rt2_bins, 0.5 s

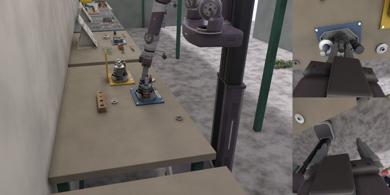R 240 -434 311, 0 0 -100, 0 -100 0, 94. L 381 107 123, 19 -2 -98, -13 -99 0, 24. Base. Camera 394 1502 648, -1 -90 -43, -100 2 -1

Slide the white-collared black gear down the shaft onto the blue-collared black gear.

0 128 128 128 128 128 128 0 128 128 128 128 128 128 150 128 128 128
